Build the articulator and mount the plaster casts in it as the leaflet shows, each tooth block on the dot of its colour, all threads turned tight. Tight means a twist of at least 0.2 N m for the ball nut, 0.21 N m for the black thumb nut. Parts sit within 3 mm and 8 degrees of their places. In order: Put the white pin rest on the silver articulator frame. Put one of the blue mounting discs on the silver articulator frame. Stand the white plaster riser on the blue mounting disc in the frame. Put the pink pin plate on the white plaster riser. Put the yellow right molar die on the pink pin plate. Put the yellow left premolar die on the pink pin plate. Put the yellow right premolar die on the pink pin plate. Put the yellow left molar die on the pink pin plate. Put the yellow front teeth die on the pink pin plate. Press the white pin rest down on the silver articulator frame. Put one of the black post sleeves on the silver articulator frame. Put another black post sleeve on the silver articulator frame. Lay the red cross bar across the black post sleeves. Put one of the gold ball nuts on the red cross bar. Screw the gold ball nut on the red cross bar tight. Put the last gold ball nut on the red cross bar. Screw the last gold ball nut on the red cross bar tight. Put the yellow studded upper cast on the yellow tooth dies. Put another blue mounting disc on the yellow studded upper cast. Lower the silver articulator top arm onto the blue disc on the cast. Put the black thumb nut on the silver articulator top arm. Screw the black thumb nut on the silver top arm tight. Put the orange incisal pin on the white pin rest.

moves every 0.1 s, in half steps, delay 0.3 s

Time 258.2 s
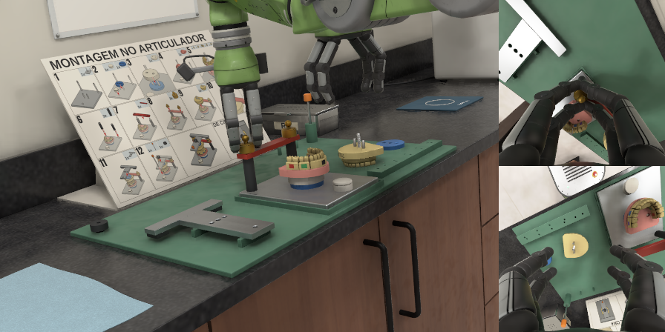C514 R537542535500600500411500454084t518450647i518550647m482550647r482450647e599504495 L491553507500600499510501599000t519503645i518493647m482499644r482508648e533498442

L499500497500614500500
L499500497500614500500e497498501
L499500497501606498500i500535476
L499500497501568498500t500487492i500526484m500519488r500473483
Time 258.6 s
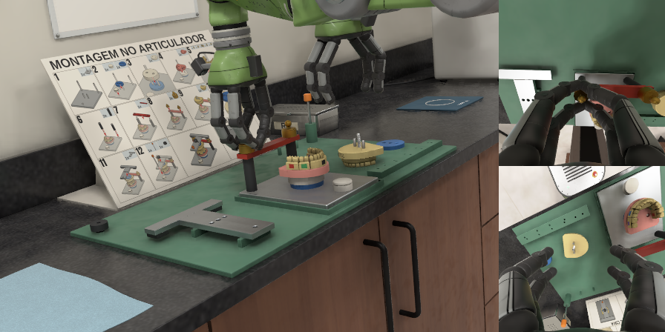C514 R537542534500600500411500454084t518450647i518550647m482550647r482450647e599504495 L491553507500600500581501559000t519503645i518493647m482499644r482508648e533495442

L499500497500526500500t500502499i500506495m500500498r500492494
Lt500512501i500492499m500486502r500506499
Lt499512501i500490500m500485502r500508499
Lm500487503
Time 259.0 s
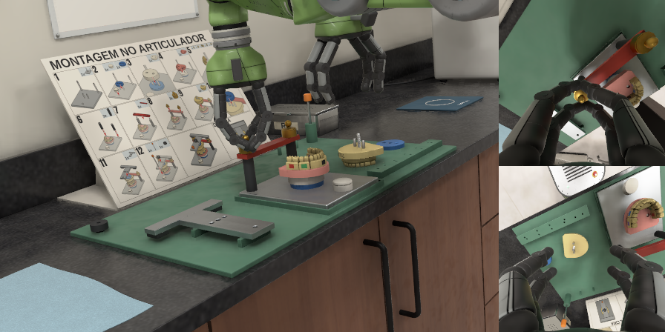C514 R537542534500600500411500454084t518450647i518550647m482550647r482450647e599504495 L491553506500600500600500502000t519503645i518494647m482499644r482509648e533494442

Lt500505501i500494501
hold
hold
hold
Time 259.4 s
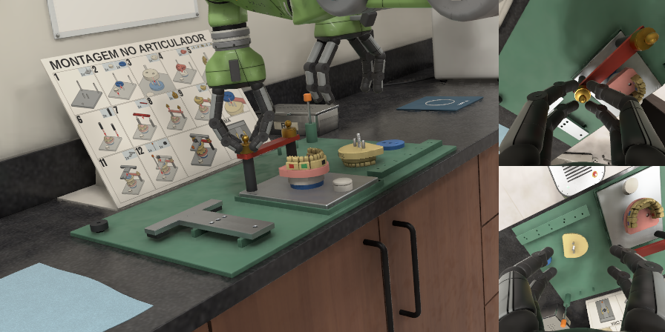C514 R536542534500600500411500454084t518450647i518550647m482550647r482450647e599504495 L490553506500600500600500502014t518516646i518485646m482485646r482515646e533494442

L501498498500454500500
L501498498500408500500
L501500498500386500500
L501500498500386500500
L501498498499386502500
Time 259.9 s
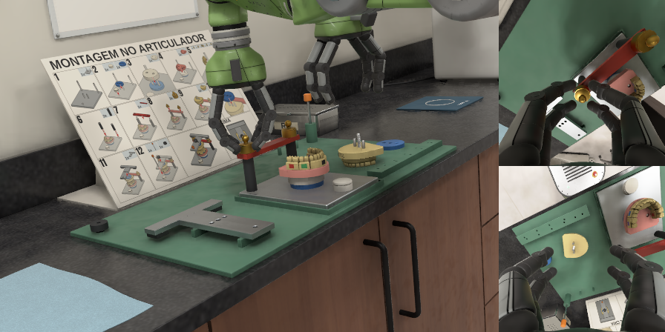C514 R536542534500600500411500454084t518450647i518550647m482550647r482450647e599504495 L490553506500600500597500524017t519517647i518483647m482484647r482517646e533496442

L501498498499386502500
L503500499499384502500
L504500497500386500500
L504498497500386500500
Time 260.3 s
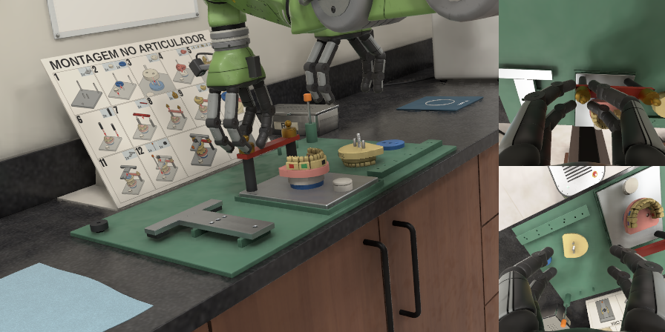C514 R536542534500600500411500454084t518450647i518550647m482550647r482450647e599504495 L490553506500600500557500582017t519517647i518483647m482484647r482517646e532499442

L501498498500386500500
L500500500499386502500
L501500498499386502500
L501500498500386500500
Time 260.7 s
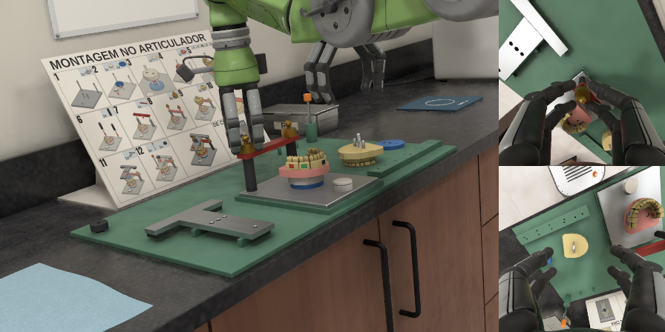C514 R536542534500600500411500454084t518450647i518550647m482550647r482450647e599504495 L491553506500600500467500594017t519517647i518483647m482484647r482517646e532505443

L501498498500386500500
L503498499500386500500
L503498499500386500500
L501498498500386500500
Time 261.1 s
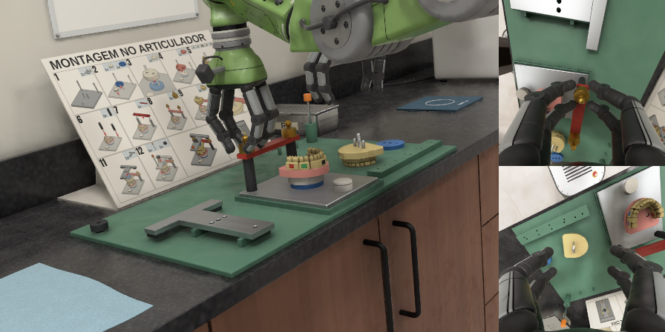C514 R536542534500600500411500454084t518450647i518550647m482550647r482450647e599504495 L490553506500600500412500548017t519517647i518483647m482484647r482517646e532508443

L501500498500384500500
L501500498500384500500
L501498498500386500500e497506505
L501498498500386500500e498498504
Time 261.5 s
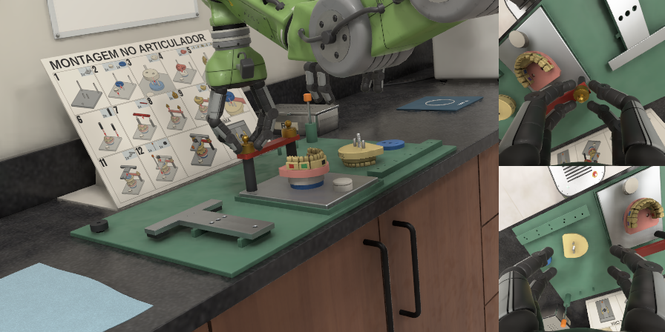C514 R536542534500600500411500454084t518450647i518550647m482550647r482450647e599504495 L490553506500600500410500457017t519517647i518483647m482484647r482517646e531513444

L504498497500386500500e499496502
L504500497500386500500e498500504
L501498498500386500500e498500504
L501498498500384500500e498498504
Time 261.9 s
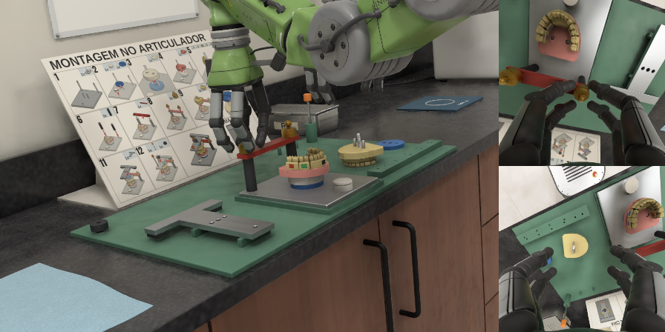C514 R536542534500600500411500454084t518450647i518550647m482550647r482450647e599504495 L490553507500600500461500408017t519517647i518483647m482484647r482517646e531514445

L501498498500386500500
L501500498500386500500
L501500498500386500500t500497500i500503500m500503500r500498500
L501498498499386502500t500495500i500505500m500505500r500496500
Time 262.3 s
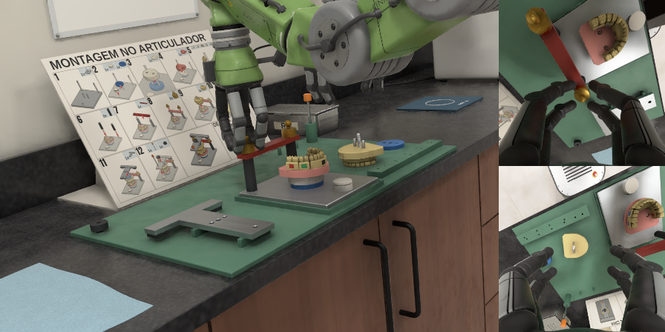C514 R536542534500600500411500454084t518450647i518550647m482550647r482450647e599504495 L490553506500600500552500415017t519517647i518483647m482484647r482517646e531514445

L501498498499394502500t500495500i500505500m500505500r500496500
L503498499500430500500t500495500i500505500m500505500r500496500
Lt500495500i500505500m500505500r500496500
L502498496t500495500i500505500m500505500r500496500
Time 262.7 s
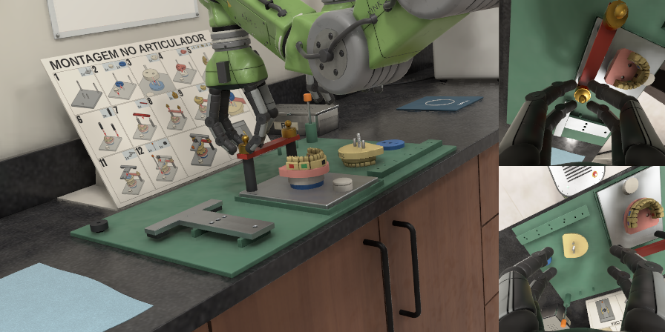C514 R536542534500600500411500454084t518450647i518550647m482550647r482450647e599504495 L490553506500600499598500480011t519513647i518486647m482487647r482515646e530518446

Lt500495500i500505500m500506500r500495500
L502498496500508500500t500496500i500505500r500495500
L501500498500544500500m500501500r500495500
L501500498500584500500t500495498i500507497m500507497r500494498
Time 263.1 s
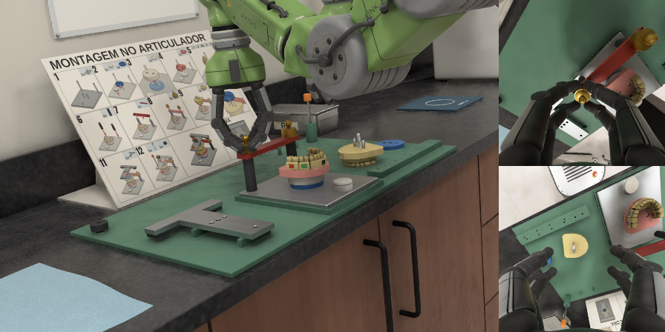C514 R536542534500600500411500454084t518450647i518550647m482550647r482450647e599504495 L490553506500600500600500501000t519508647i518492647m482492647r482510647e530518446

L501498498502606501500t499485493i500521489m500521489r500481490
L502498496502610501500t499478488i500530482m500530482r500472483
L502498496500608500500t499475484i500535476m500535476r500467477
L501498498500608500500
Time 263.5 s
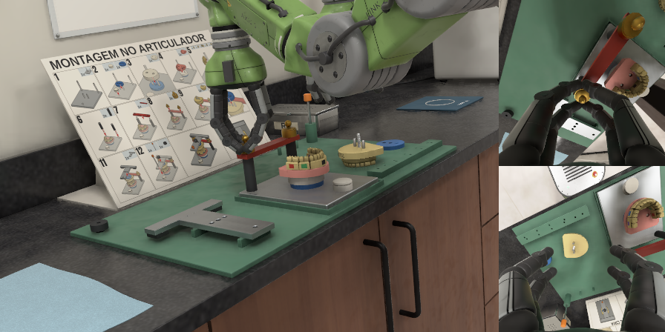C514 R537542534500600500411500454084t518450647i518550647m482550647r482450647e599504495 L490553506500600499596500471000t519506647i518493648m482494647r482507647e530517446

L501498498500608500500r500467478
L500498496500610500500t500480487i500533478m500532478r500468479
L499498497500610500500t500479487i500534477m500533477r500467478
L499498497500608500500i500535476
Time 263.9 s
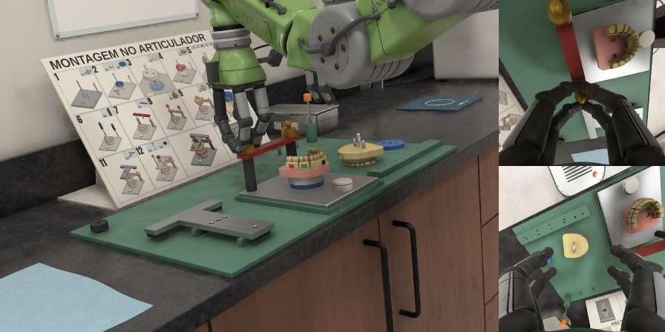C514 R537542535500600500411500454084t518450647i518550647m482550647r482450647e599504495 L491553507500600500546500411000t518501645i518495646m482497646r482506646e531515445

L499498497500608500500i500535476m500532477
L499498497500608500500m500532478r500468479
L501498498500608500500
L501498498500608500500m500532477r500467478
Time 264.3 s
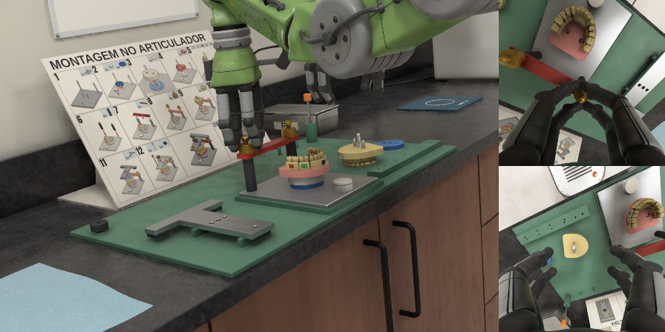C514 R537542534500600500411500454084t518450647i518550647m482550647r482450647e599504495 L491553506500600500460500408000t519502645i518493647m482497646r482506646e531511444

L501498498500610500500
L501498498500610500500
L501498498500608500500
L502498496500608500500
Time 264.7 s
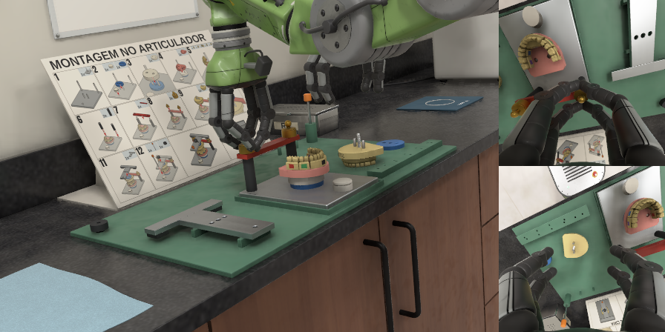C514 R536542534500600500411500454084t518450647i518550647m482550647r482450647e599504495 L490553506500600500407500464000t519502645i518493647m482497646r482506646e532507443

L502498496500608500500
L502500496500610500500
L502500496501610498500
L500498496500600500500t500479487i500536476m500532478r500468479
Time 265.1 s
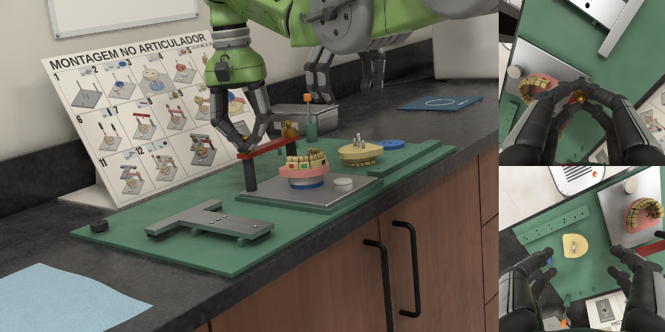C514 R537542534500600500411500454084t518450647i518550647m482550647r482450647e599504495 L490553506500600500405500533000t519502645i518493647m482497646r482506646e532505443

L500498496500564500500t500489492i500525484m500521486r500478486
L500498496500524500500t500508499i500501495m500497497r500501497
Lt500522501i500484499m500480500r500517500
Lt500521502i500481500m500478501r500518501
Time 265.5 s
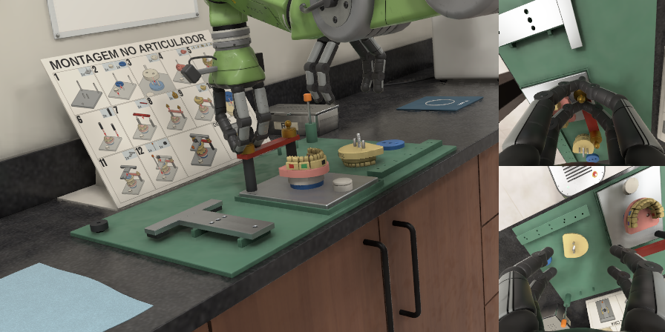C514 R537542534500600500411500454084t518450647i518550647m482550647r482450647e599504495 L491553507500600500455500590000t519502645i518493647m482497646r482506646e532501442

Lm500479503
L501498498m500490501
hold
L503498499500494500500
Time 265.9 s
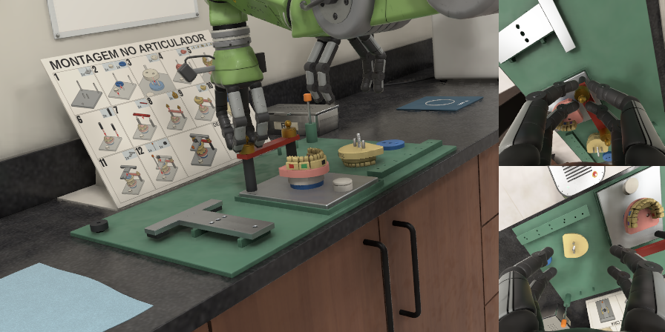C514 R537542534500600500411500454084t518450647i518550647m482550647r482450647e599504495 L490553506500600500465500594026t519522646i518480646m482480646r482520646e532501442

L503498499500458500500
L503498499500418500500
L501500498500398500500
L501500498500394500500
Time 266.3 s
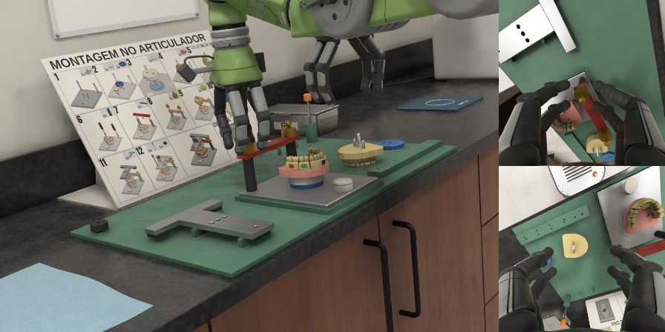C514 R536542534500600500411500454084t518450647i518550647m482550647r482450647e599504495 L490553506500600499461501592035t519525647i518474646m482474646r482525646e532501442

L501498498499394502500
L501498498499394502500
L503500499500394500500
L503498499500394500500
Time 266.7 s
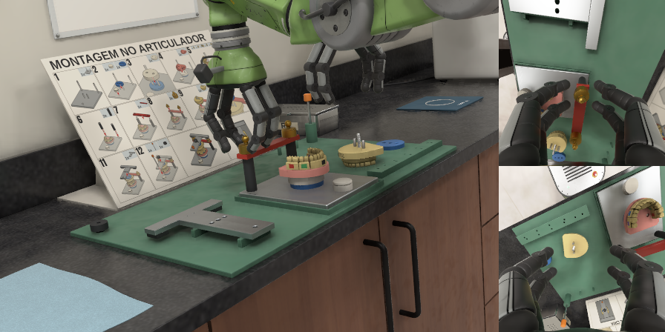C514 R536542534500600500411500454084t518450647i518550647m482550647r482450647e599504495 L490553506500600500414500551035t519525647i518474646m482474646r482525646e532504443

L501498498500396500500
L501500498500396500500
L501500498500394500500
L501498498499394502500
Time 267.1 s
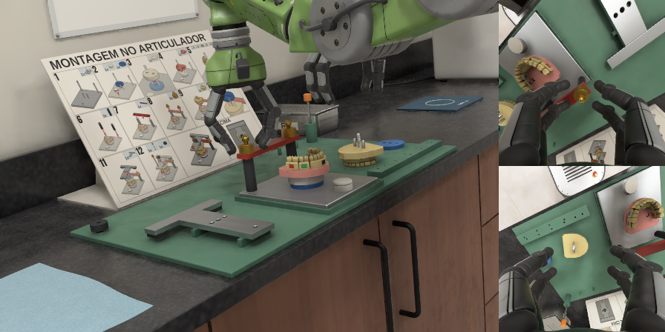C514 R536542534500600500411500454084t518450647i518550647m482550647r482450647e599504495 L490553506500600500406500467035t519525647i518474646m482474646r482525646e532509444

L501498498499394502500
L501498498500402500500e496508504
L492500498500438500500
L482498500500476500500
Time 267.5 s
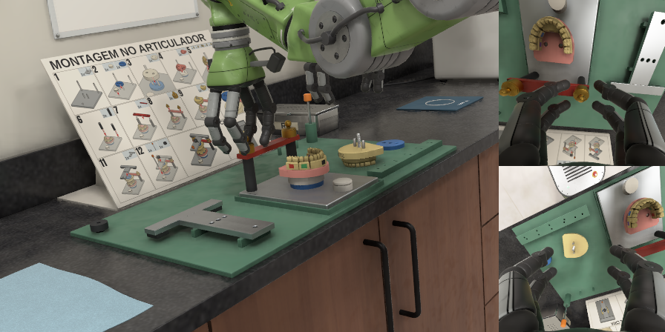C514 R536542534500600500411500454084t518450647i518550647m482550647r482450647e599504495 L490553506500600500456499410035t519525647i518474646m482474646r482525646e531513445

L480498499
L483500498
L490500497
hold
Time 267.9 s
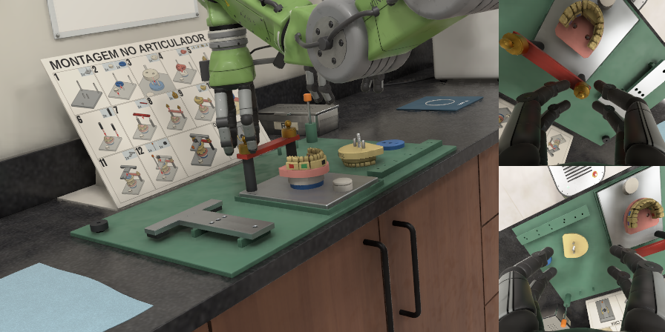C514 R537542534500600500411500454084t518450647i518550647m482550647r482450647e599504495 L488553507500600499492499400035t519525647i518474646m482474646r482525646e529513446

L503498499
hold
hold
hold
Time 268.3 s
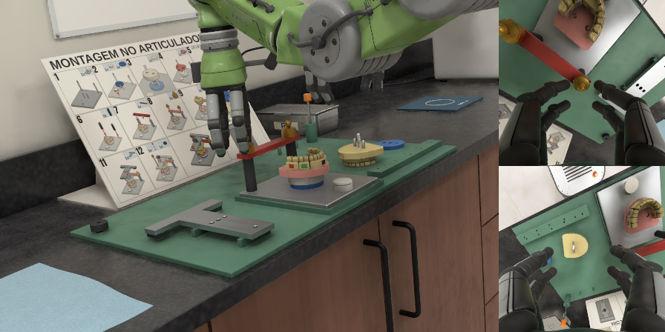C514 R536542534500600500411500454084t518450647i518550647m482550647r482450647e599504495 L486553506500600499492499400035t519525647i518474646m482474646r482525646e528513446

L503502499
L504506500t500497500i500502500m500502500r500498500
Lt500495500i500504500m500505500r500495500
Lt500495500
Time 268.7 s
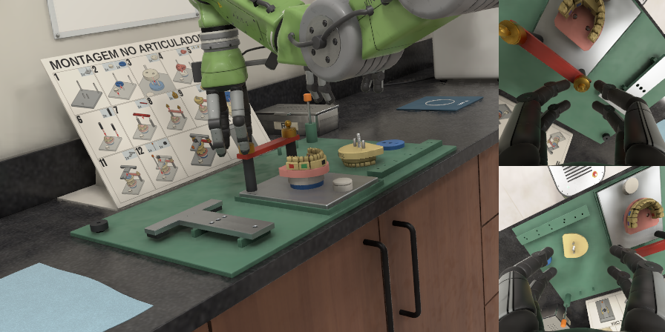C514 R536542534500600500411500454084t518450647i518550647m482550647r482450647e599504495 L486553507500600499492499400035t519525647i518474646m482474646r482525646e528513446

L501498498t500495500i500504500m500505500r500495500
Lt500497500i500504500m500505500r500495500
Lt500500499i500504500m500505500
Lt500500499i500504500m500505500r500495500
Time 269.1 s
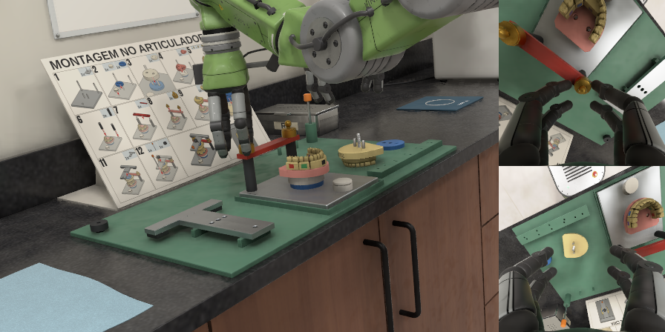C514 R537542534500600500411500454084t518450647i518550647m482550647r482450647e599504495 L486554507500600499492499400027t519520647i518478646m482479646r482520646e529513446

Li500504500m500505500r500495500
Li500499500m500505500
Lt499500500m500505500r500495500
Lm500505500r500495500
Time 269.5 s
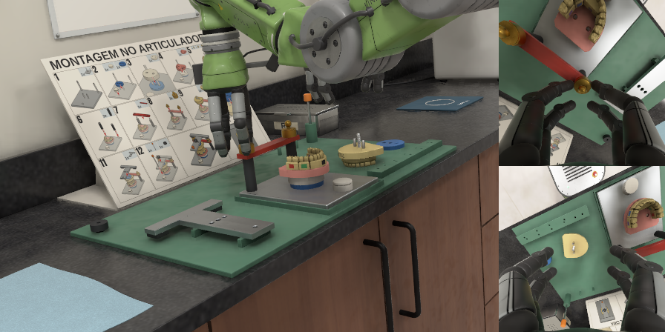C514 R536542534500600500411500454084t518450647i518550647m482550647r482450647e599504495 L486554507500600500492500400024t519521646i518481646m482484646r482515646e529513446

Lm500505500r500495500
Lm500505500r500495500
Lm500505500r500495500
Li500501500m500501500r500499500
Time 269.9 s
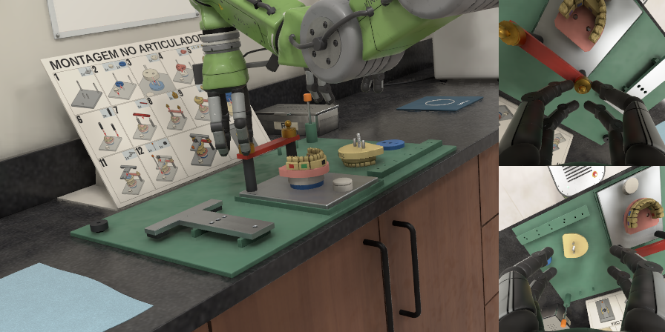C514 R536542534500600500411500454084t518450647i518550647m482550647r482450647e599504495 L486554507500600499492499400025t518521647i518480646m482490647r482510647e529513446

Lt500487495i500519493m500517491r500483491
Lt501475488i500535482m500532478r500468478
Lt501467482i500543472m500541467r500459467
L501498498i500542473m500539469r500461469
Lt500469483
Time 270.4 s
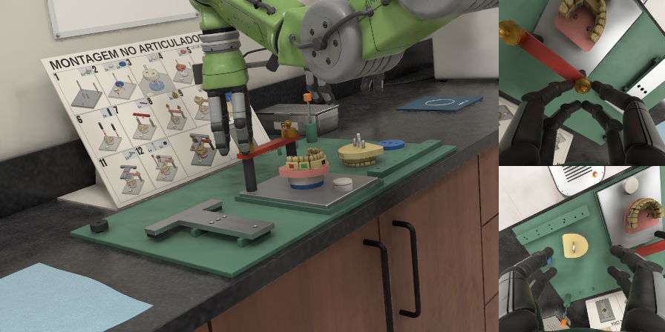C514 R536542534500600500411500454084t518450647i518550647m482550647r482450647e599504495 L486554507500600499492499400021t518519646i518482646m482494646r482505646e529513446

Lt499470484i500541474
Lt499472486i500538477m500536473r500464473
Lt499478490i500531484m500529481r500471481
L500498500500502500500t500479491i500530485r500472482
L501498503500516500500t500475488i500534481m500532477r500468477
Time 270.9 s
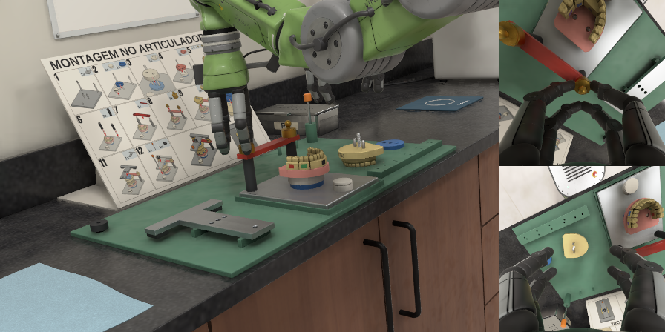C514 R537542534500600500411500454084t518450647i518550647m482550647r482450647e599504495 L487554507500600499492499400018t518518645i518483645m482495645r482504645e529513446

L501498503500530500500t500472486i500538478m500536474r500464474
L503498504500536500500t500469483i500541473m500539469r500461469
L504498504500538500500t500472486i500538477m500536473r500464473
L504498504501538498500t500479490i501531484m500529481r500471481
L504498504503536499500t500485494i501522490m500521488r500479488
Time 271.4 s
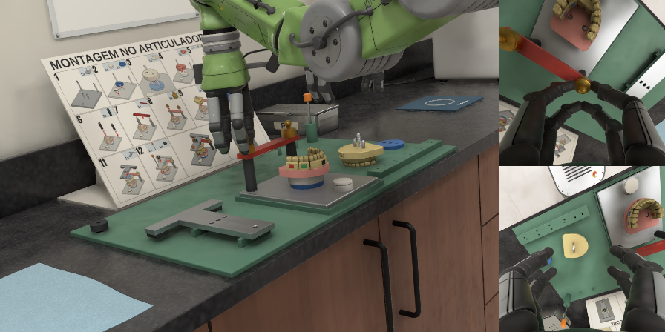C514 R536542534500600500411500454084t518450647i518550647m482550647r482450647e599504495 L486554507500600499481499402018t518518645i518484645m482495645r482504645e529513446

L504498502502522501500t500487495i501519492m500519490r500482490
L503498499500508500500i501519492
Li501519492
Lt500483493i501524489m500523486r500477486
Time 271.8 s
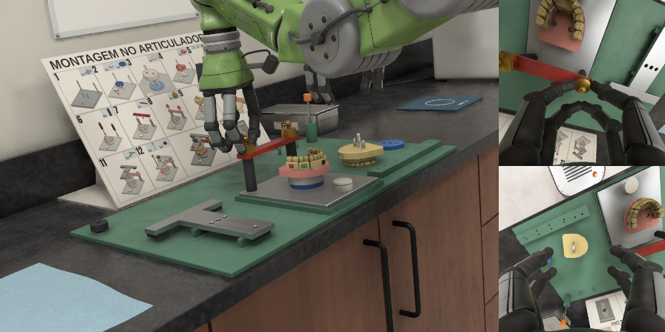C514 R536542534500600500411500454084t518450647i518550647m482550647r482450647e599504495 L487554509500600500455500411018t519518645i518484645m482495645r482505645e529512447

L503498499500502500500t499478490i501530484m500529481r500471481
L504498500500516500500t499475488i501534481m500533477r500467477
L504498502500528500500t499472485i501537477m500536473r500464473
L504498502500522500500t500478490i501531484m500530481r500471481
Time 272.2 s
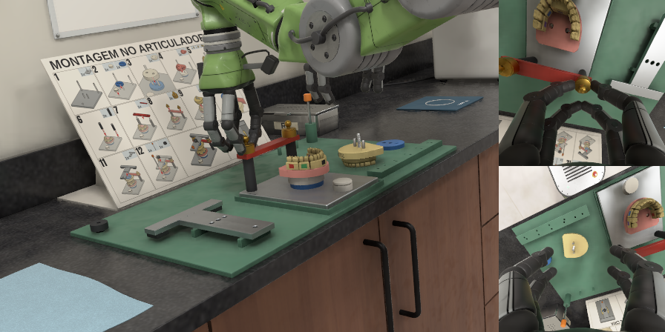C514 R536542534500600500411500454084t518450647i518550647m482550647r482450647e599504495 L487554509500600500452500412019t519518646i518484645m482495645r482505645e529511447

Lt500485494i501522490m500522488r500479488
Lt500482492i501526488m500525485r500475485
Lt500479490i501530484m500529481r500471481
L503498499500504500500t500474487i501536479m500535475r500466475
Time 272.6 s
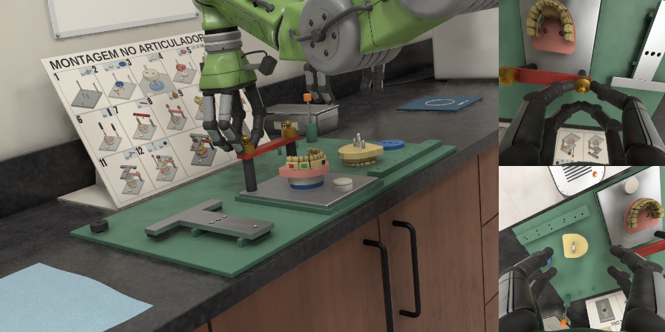C514 R536542534500600500411500454084t518450647i518550647m482550647r482450647e599504495 L487554509500600499440500420018t518517645i518484645m482495645r482505645e529511447

L504498500500516500500t499471484i501539475m500538471r500463471
L504498500502526501500t499470483i501541473m500539469r500461469
L504498500502522501500i501541473
L503498499500510500500t500471484i501541474
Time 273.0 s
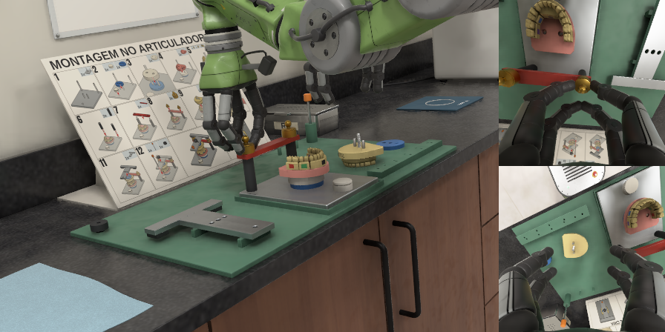C514 R536542534500600500411500454084t518450647i518550647m482550647r482450647e599504495 L487554509500600499438500421018t519517646i518484645m482495645r482505645e529511447

Li501541473
Li501541473
L503498499500502500500i502541473
L504498500500516500500i502541474
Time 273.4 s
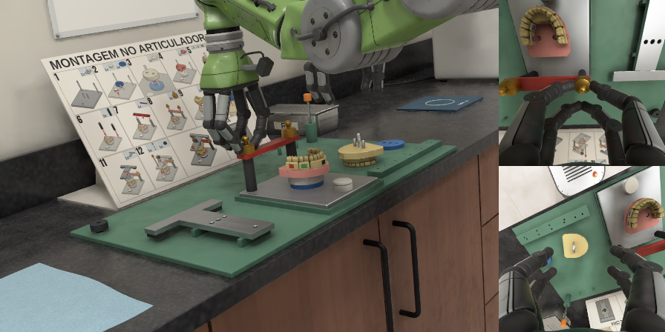C514 R536542534500600500411500454084t518450647i518550647m482550647r482450647e599504495 L488554510500600500430500429017t519517645i518484645m482495645r482504645e529510447

L506498501500528500500i502541474
L504498500500522500500i502541473
Li502541473
Li502541473
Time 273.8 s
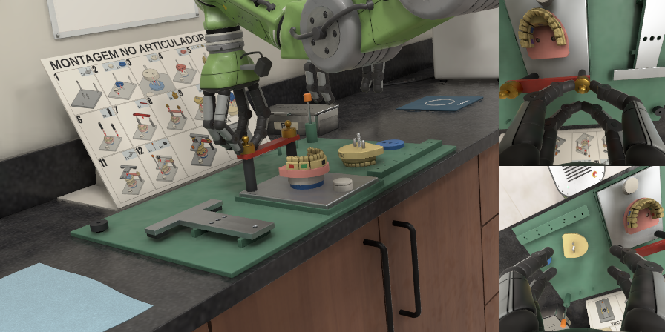C514 R536542534500600500411500454084t518450647i518550647m482550647r482450647e599504495 L488554510500600500423500436017t519517645i518484645m482495645r482504645e529510447

Lt499471484i502541473
L503498499500504500500i502541473
L504498500500516500500i502541473
L506498501500528500500i502541473
L504498500500522500500i502541473
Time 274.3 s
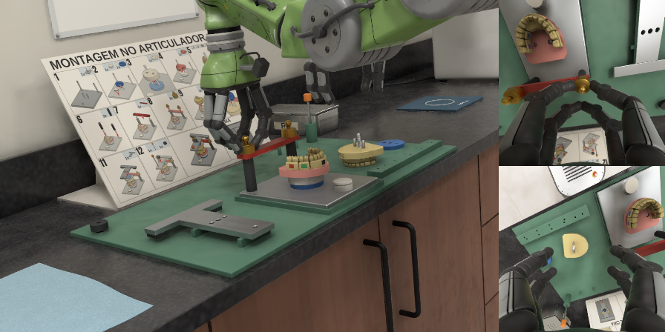C514 R536542534500600500411500454084t518450647i518550647m482550647r482450647e599504495 L488554510500600500421500439017t519517645i518484645m482495645r482504645e529510447

Li502541474
Li503541474
Li503541473
L503498499500504500500i503541473
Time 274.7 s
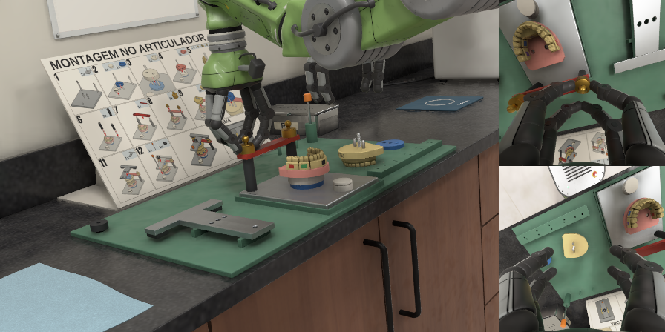C514 R536542534500600500411500454084t518450647i518550647m482550647r482450647e599504495 L489554510500600500413500450017t519517645i518484645m482495645r482504645e529509447

L504498500500518500500i503541473
L506498501500528500500i503541474
L504498500500522500500i503541473
Li503541473
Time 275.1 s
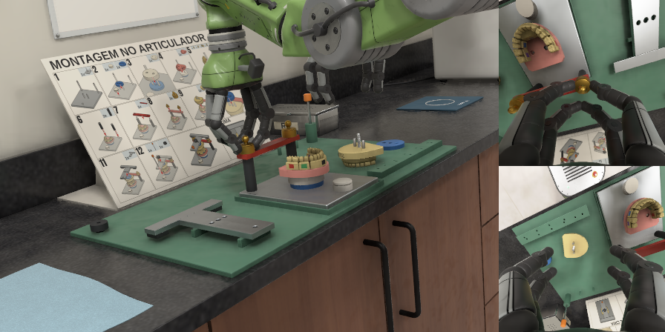C514 R536542534500600500411500454084t518450647i518550647m482550647r482450647e599504495 L489554510500600499411500455017t519517645i518484645m482495645r482504645e530509447

Li503541473
Li503541473
L503498499502504501500i503541473
L504498500502518501500i503541473
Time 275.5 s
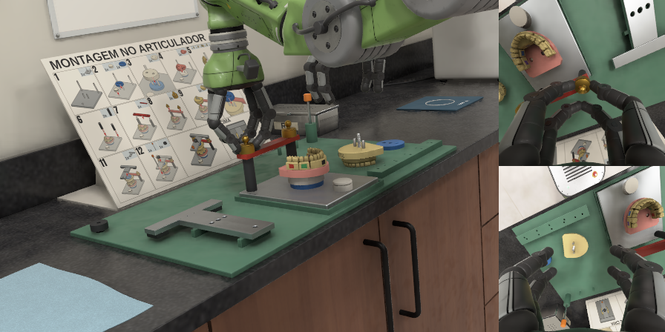C514 R536542534500600500411500454084t518450647i518550647m482550647r482450647e599504495 L489554511500600499407500463017t519517645i518484645m482495645r482504645e530509447

L506498501500528500500i503541473
L504498500500522500500i503541473
L503498499500510500500i504541473
Li504541473
Li504541473
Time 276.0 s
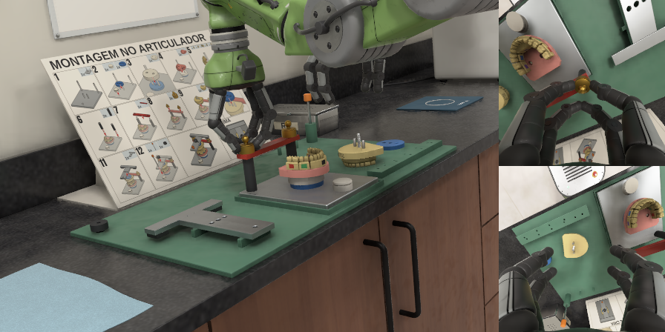C514 R536542534500600500411500454084t518450647i518550647m482550647r482450647e599504495 L490554511500600500404500473017t519517645i518484645m482495645r482504645e530509447

L504498497500504500500i504541473
L505498498500518500500i504541473
L505498498500528500500i504541473
L505498498500522500500i504541473
